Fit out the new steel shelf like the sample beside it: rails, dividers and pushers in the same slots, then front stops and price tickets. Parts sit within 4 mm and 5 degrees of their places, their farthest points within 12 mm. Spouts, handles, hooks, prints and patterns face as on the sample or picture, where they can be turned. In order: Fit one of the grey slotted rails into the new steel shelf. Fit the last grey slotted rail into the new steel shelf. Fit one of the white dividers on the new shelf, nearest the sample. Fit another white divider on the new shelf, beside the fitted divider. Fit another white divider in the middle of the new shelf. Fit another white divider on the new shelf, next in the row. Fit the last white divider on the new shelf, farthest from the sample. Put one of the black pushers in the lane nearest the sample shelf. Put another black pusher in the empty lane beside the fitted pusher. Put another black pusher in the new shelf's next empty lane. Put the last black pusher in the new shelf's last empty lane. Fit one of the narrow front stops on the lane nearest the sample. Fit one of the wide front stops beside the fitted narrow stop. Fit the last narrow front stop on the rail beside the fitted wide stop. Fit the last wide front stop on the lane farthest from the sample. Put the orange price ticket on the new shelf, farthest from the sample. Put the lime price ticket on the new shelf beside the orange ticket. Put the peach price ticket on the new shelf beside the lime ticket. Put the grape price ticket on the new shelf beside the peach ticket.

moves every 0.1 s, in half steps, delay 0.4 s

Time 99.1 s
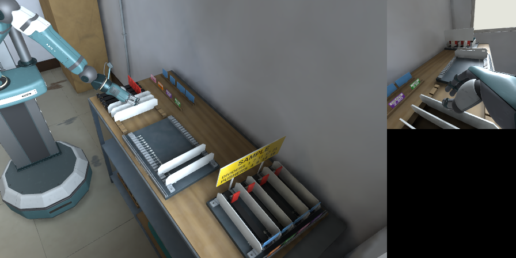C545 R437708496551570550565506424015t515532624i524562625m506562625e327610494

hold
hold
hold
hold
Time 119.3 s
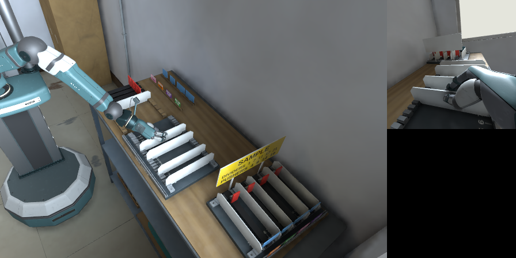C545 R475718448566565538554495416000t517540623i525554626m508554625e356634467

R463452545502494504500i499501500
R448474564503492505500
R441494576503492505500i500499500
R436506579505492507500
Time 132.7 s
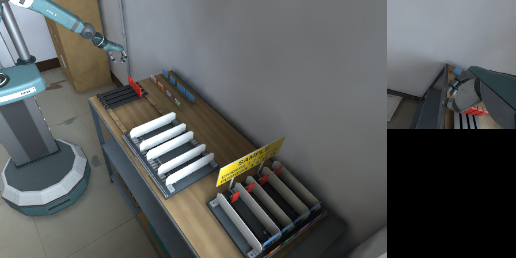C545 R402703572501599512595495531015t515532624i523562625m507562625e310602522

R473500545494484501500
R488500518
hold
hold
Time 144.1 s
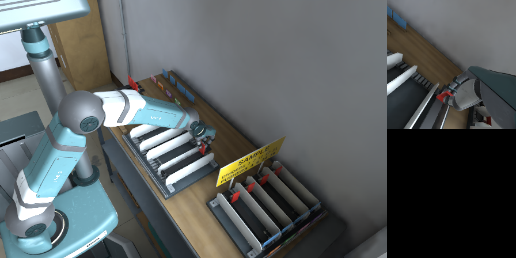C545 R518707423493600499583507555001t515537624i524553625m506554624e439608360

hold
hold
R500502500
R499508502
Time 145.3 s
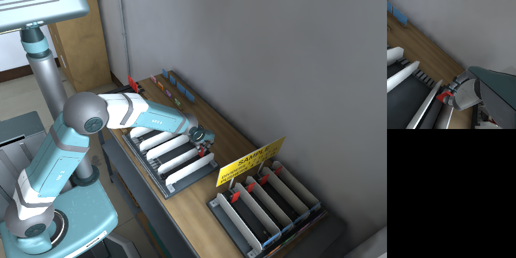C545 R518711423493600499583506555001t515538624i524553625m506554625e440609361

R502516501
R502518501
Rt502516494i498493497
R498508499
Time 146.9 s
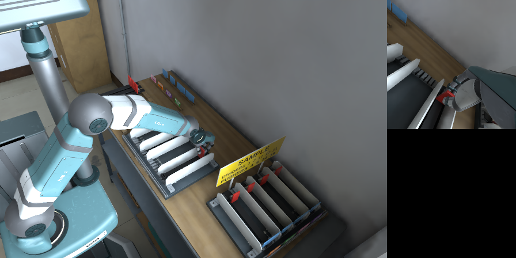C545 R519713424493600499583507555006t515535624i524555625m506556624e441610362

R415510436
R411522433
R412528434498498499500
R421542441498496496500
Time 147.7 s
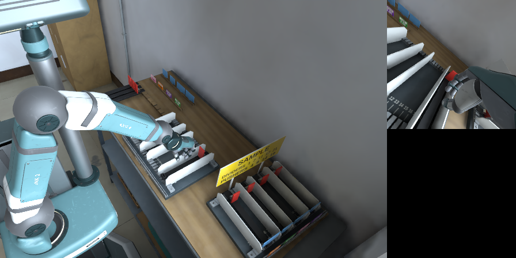C545 R495706406494600500583505556016t515531624i524563625m506562625e422596347

R500536500
R500520500
Rm500501500
hold
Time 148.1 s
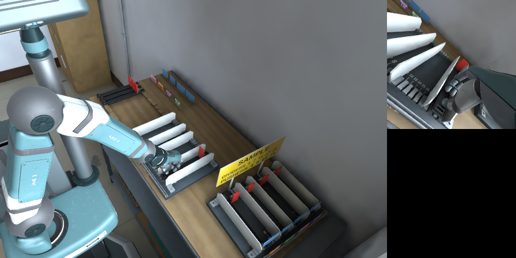C545 R487718400500600500581500559016t515531624i524563625m506562625e422596348

R500508500
Rt500499501
hold
R500502500
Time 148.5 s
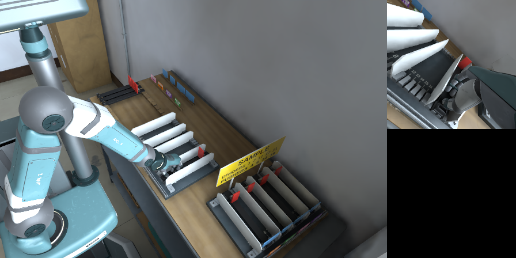C545 R487722400500600500580500560016t515531624i524562625m506562625e425598350

R500476500
R503442503
R516414513
R531412525
R557442544
R577472560
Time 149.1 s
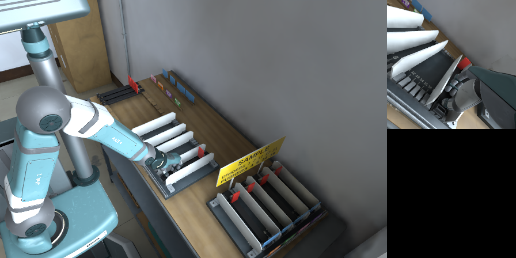C545 R487719400500600500580500560017t515531625i524563625m506563625e424597349

R588490566t500501499
R588494566
R576496556
R560496546
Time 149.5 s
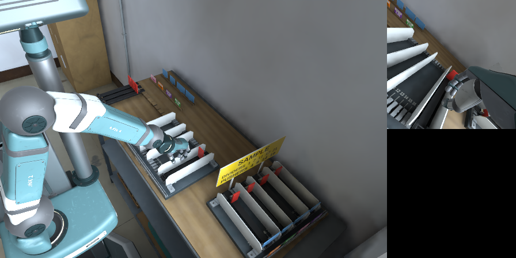C545 R495704407500600500580500560017t515530625i524563625m506563625e419595345

R534498528
R512498510
hold
hold
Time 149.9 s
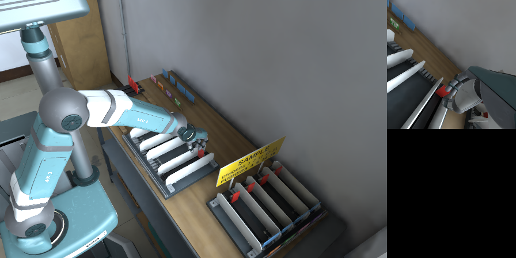C545 R514703420499600499580501560016t515531624i524563625m506563625e433603356

hold
hold
B497500500
B490500500
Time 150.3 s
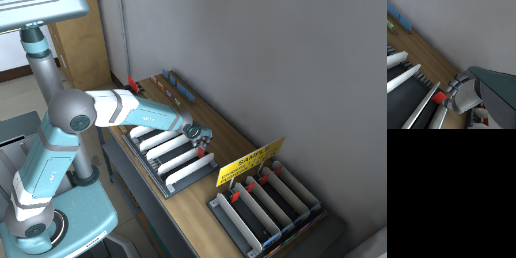C545 R515703422500600500580500560016t515531624i524563625m506563625e434604357

B481500500
B473500500
B466500500
B459500500
B452500500
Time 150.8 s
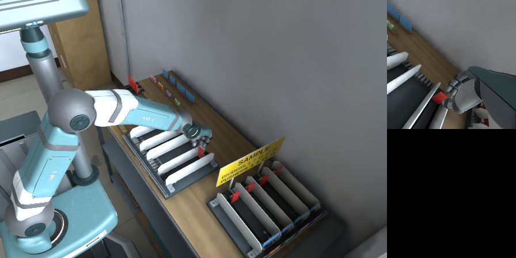C545 R514703424500600500580500560016t515531624i524563625m506563625e432604360

B446500500
B441500500
B437500500
B433500500
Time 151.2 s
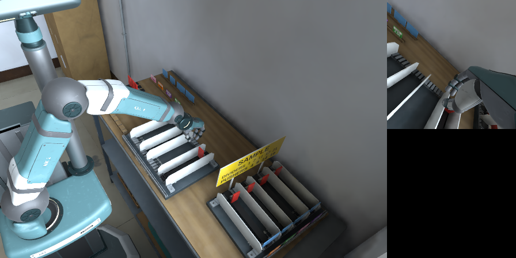C545 R506703434500600500580500560016t515531624i524563625m506563625e425604369

B429500500
B427500500
B426500501
B425500501
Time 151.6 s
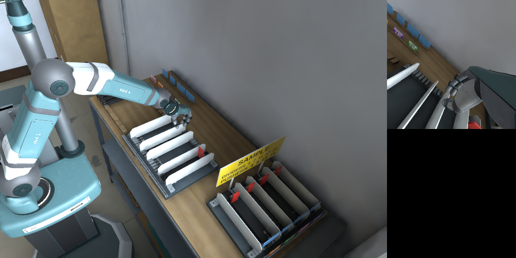C545 R492703453500600500580500560016t515531624i524563625m506563625e411604388

B426500500
B426500500
B429500500
B431500500
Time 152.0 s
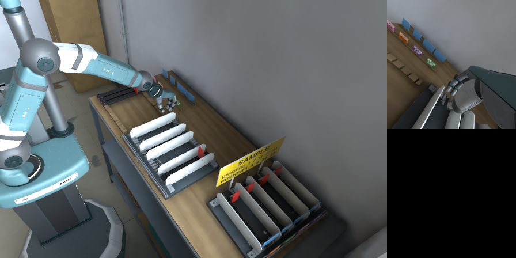C545 R474703478500600500580500560016t515531624i524563625m506563625e393604413

B436500500
B440500500
B445500500
B451500500
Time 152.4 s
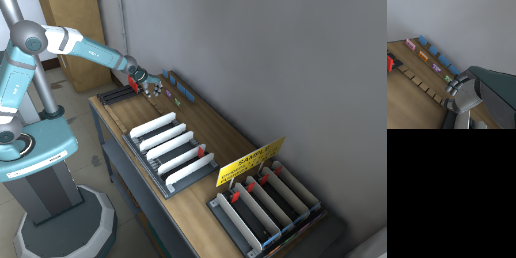C545 R456703503500600500580500560016t515531624i524563625m506563625e375604438

B458500500
B465500500
B472500500
B479500500
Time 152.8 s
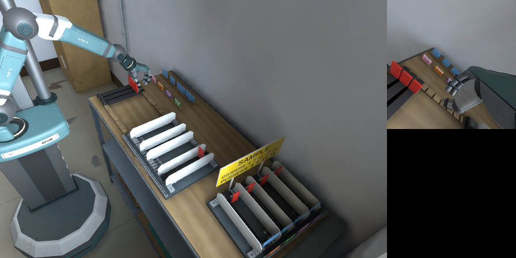C545 R441703523500600500580500560016t515531624i524563625m506563625e360604458

B487500500
hold
hold
B500500500
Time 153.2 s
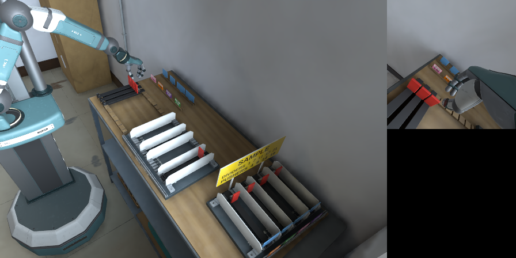C545 R432703536500600500580500560016t515531624i524563625m506563625e351604470

hold
hold
hold
hold
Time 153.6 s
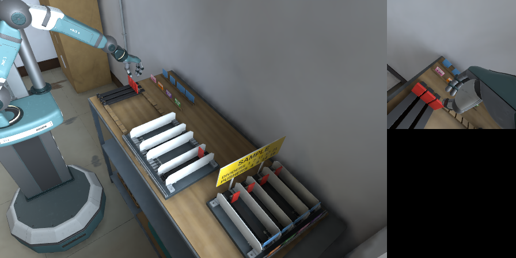C545 R430703538500600500580500560016t515531624i524563625m506563625e349604473

R504522495
R506546492498500499500
R506562492
R503562497
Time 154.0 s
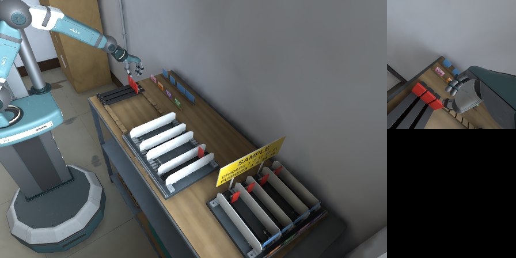C545 R430703538500600500580500560016t515531624i524563625m506563625e349604473

R498556499
R498548499
R498530499
hold
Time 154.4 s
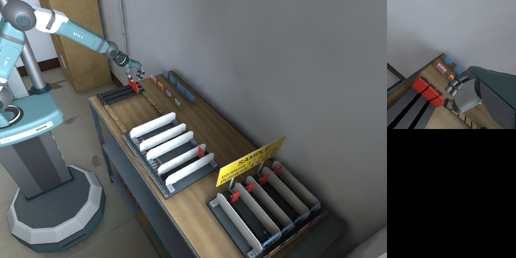C545 R431712537500600499580500560016t515531624i524563625m506563625e353608476

hold
hold
R500500500
hold
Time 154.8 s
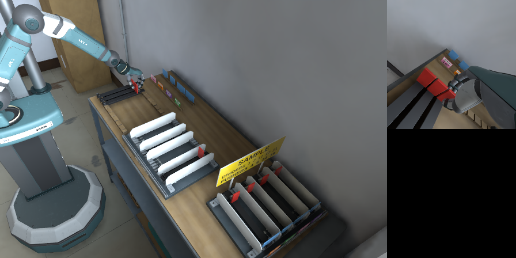C545 R431721537500600499580500560016t515531624i524563625m506563625e356610478

hold
Rt500503500i500495500m500495500
hold
Rt500503500i500495500m500495500
Rt500503500i500495500m500495500
Rt500503500i500495500m500495500
Rt500503501i500494500m500495500
Rt500503501i499499500m500500499
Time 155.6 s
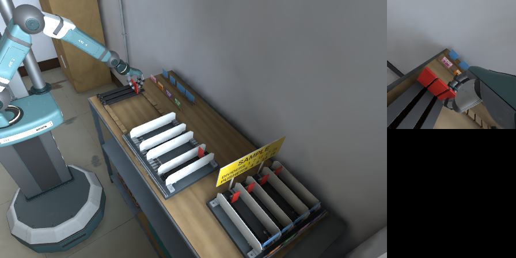C545 R431721537500600499580500560010t515534624i524558625m506559625e356610478

Rt501505498i499497498m500497498
Rt501511495i498494497m499494497
Rt502515493i498491496m499491496
hold
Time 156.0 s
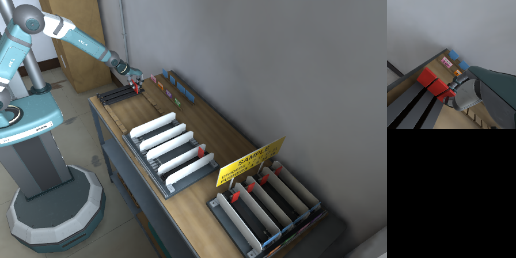C545 R431721537500600499580500560004t515536625i525554626m507555626e356610478

Rt502515495
hold
hold
R500468500
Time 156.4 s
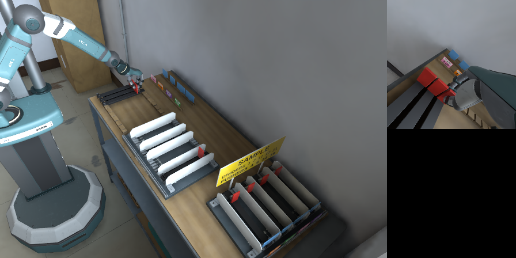C545 R431721537500600499580500560001t515538624i524554625m506554625e356610478

R502434501
R502406501499500502500
R503398503497500503500
R505404504496500505500
R503420503
R503454503
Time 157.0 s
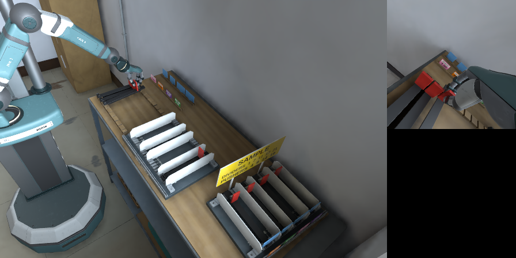C545 R431712537500600499580500560001t515537624i524553625m506553625e352606475

R502482501
hold
hold
hold
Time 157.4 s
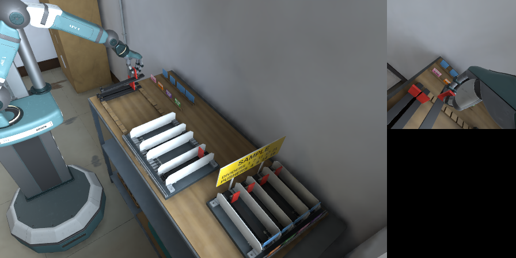C545 R432694538498600498580503560001t515537624i524553625m506553625e347602472

B504500500
B512500500
B521500500
B529500499
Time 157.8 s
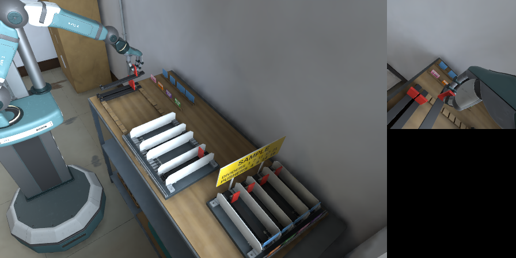C545 R432693538498600498580503560001t515537624i524553625m506553625e347602472

B537500499
Rt501516494i498493498m500494497 B545500499
B552500499
B558500499
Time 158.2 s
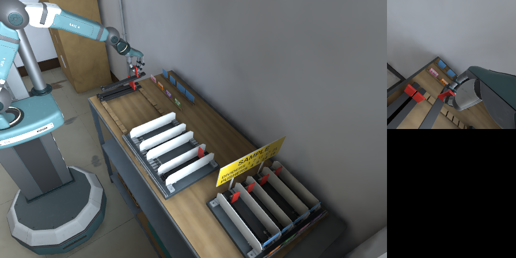C545 R435693533498600498580503560001t515537624i524553625m506553625e352602465

B563500499
B567500499
B571500499
B572500499
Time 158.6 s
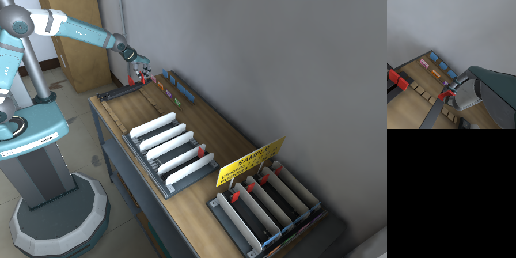C545 R445693520498600498580503560001t515537624i524553625m507553625e360602453

B574500499
B574500499
B573500499
B570500498
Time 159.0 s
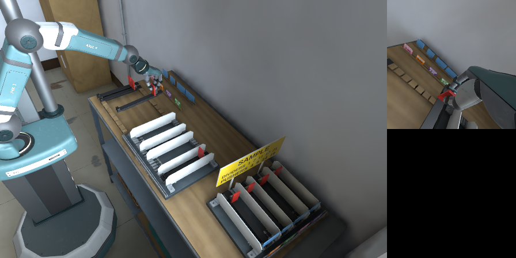C545 R462693497498600498580503559001t515537624i524553625m507553625e377602431

B567500498
B563500499
B558500499
B552500499
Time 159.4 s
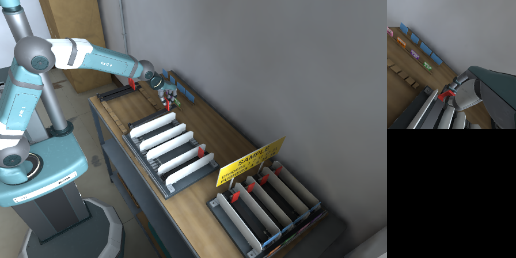C545 R482693468498600498581503559001t515537624i524553625m507553625e399602400

B546500499
B538500500
B530500500
B522500500
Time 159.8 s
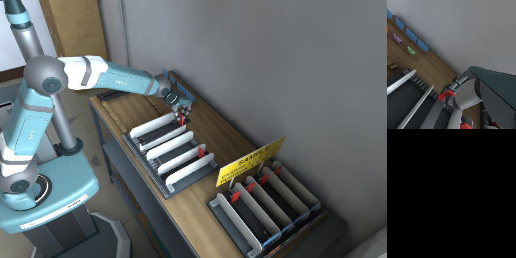C545 R496693449498600498581503559001t515537624i524553625m507553625e410602384

B513500500
hold
hold
hold
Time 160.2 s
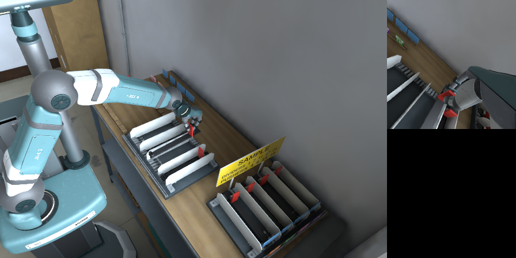C545 R506693435498600498581503559001t515537624i524553625m507553625e421602369

hold
hold
hold
hold
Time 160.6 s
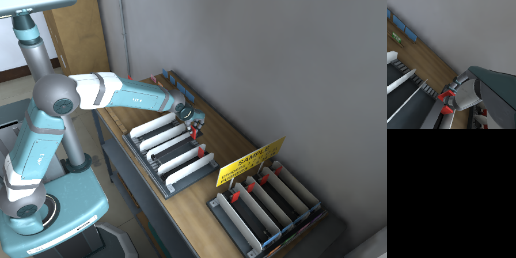C545 R507693433498600498581503559001t515537624i524553625m507553625e422602368

hold
R496516515502500501500
R493534531502500504500
R493550531
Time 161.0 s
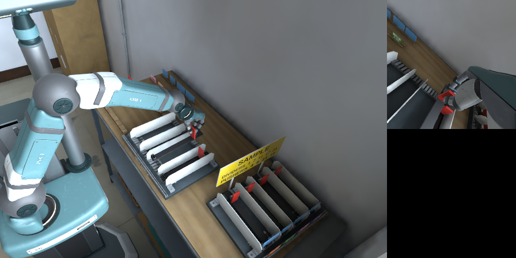C545 R507693433498600498581503559001t515537624i524553625m507553625e422602368

R496558520
R497558507
R497550503500500500500
R499530502
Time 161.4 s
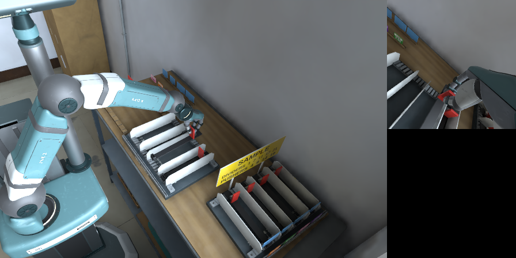C545 R507699438496600498581504559001t515537624i524553625m507553625e425605371

hold
hold
hold
hold
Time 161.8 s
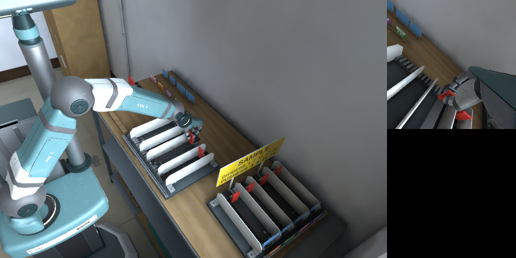C545 R506709439496600499581504559001t515537624i524553625m507553625e428608374

hold
hold
R500502497t501517493m499495498
R500506497500502500500
R500510497
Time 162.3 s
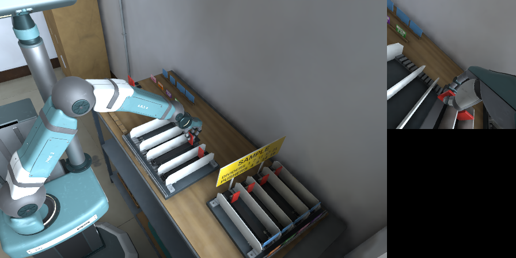C545 R506709439496600499581504559001t515537624i524553625m507553625e428608374

R498512499
R500510500
R500508500
R502508501
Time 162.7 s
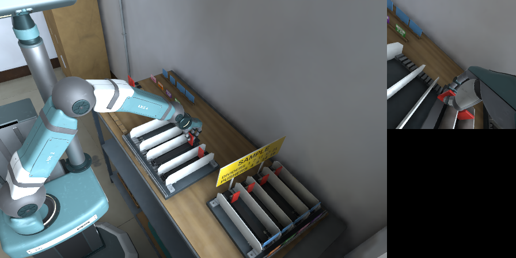C545 R506711439496600499581504558001t515538624i524553626m507554625e428609374

R502510501
R502510501
R502510501
R500514500
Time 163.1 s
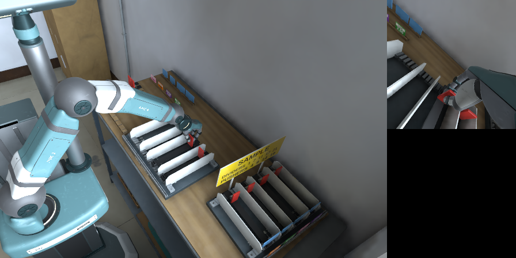C545 R506713439496600499581504559001t515538624i524553626m507554625e429610375

R499516502
R499514502
R498508499499500502500
hold
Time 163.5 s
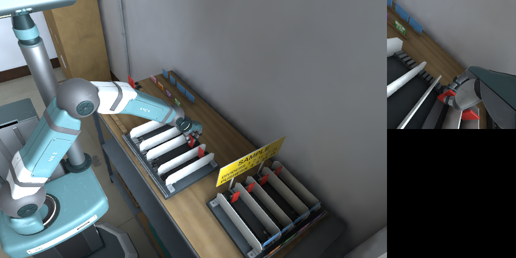C545 R507715439496600499581504558001t515538623i524554626m507554625e430611376

hold
hold
R498494499
R498480499
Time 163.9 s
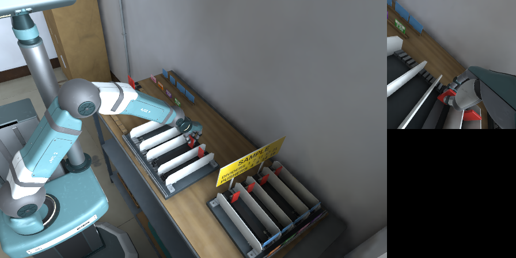C545 R507715439496600499581504558001t515538623i524554626m507554625e431611376

R500468500t502515494m499493497
R500464500503500497500
R497474497509502492500
R493492492513504487500
R493500492510502490500
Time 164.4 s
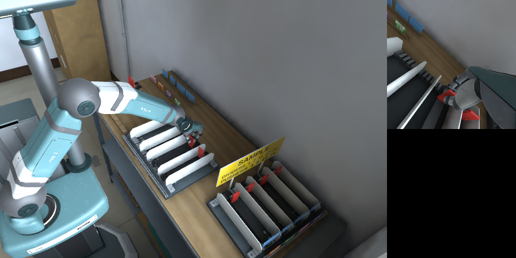C545 R507713439495600499581505558001t515538623i524554626m506554625e429610375

hold
R500500500501500498500
hold
hold
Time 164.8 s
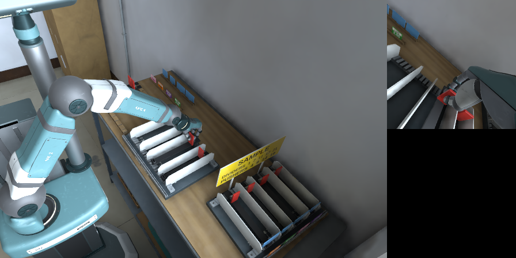C545 R506710438502600505582495557001t515538623i524554626m506554625e427607373

hold
hold
R499502502499500502500
R499504502
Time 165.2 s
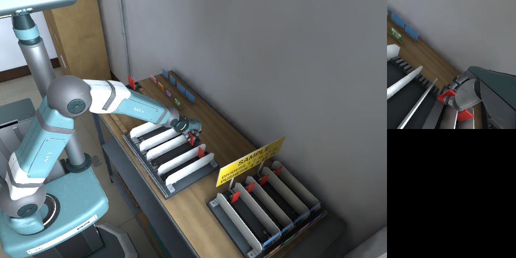C545 R506710438503600506582494557001t515538623i524554626m506554625e426607373

R497508500
R498510499
R501508496
R504504495
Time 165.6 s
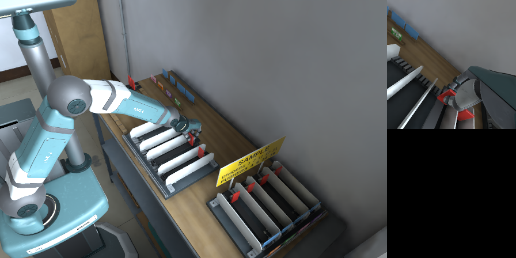C545 R506710438502600506582495557001t515538623i524554626m506554625e427607373

R501502498
R497500503
R493500505502500501500
R493500505
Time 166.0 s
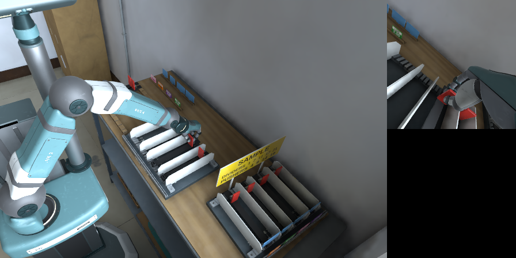C545 R506712438503600505582495557001t515538623i524554626m506554625e427608373

R499500502
R503500497
R504500495
R501504498
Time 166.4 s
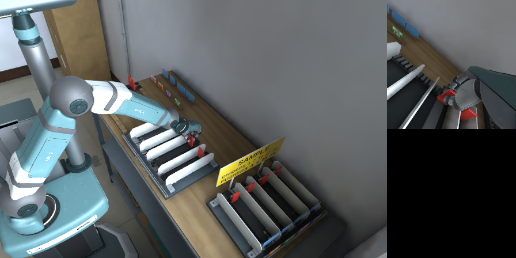C545 R506712439502600506582495557001t515538623i524554626m506554626e427608374

R502506501
R502508501
R502510501
R502510501
